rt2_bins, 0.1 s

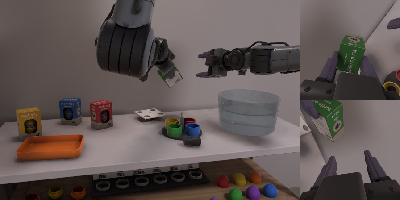R 474 -21 232, 93 28 -22, 28 -20 94, 64. L 484 115 218, 79 -42 -45, -61 -47 -64, 50. Base. Camera -522 402 371, 95 -21 -25, -21 -98 0

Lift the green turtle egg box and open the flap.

0 128 128 128 128 128 128 81 130 120 130 144 111 114 124 128 128 128
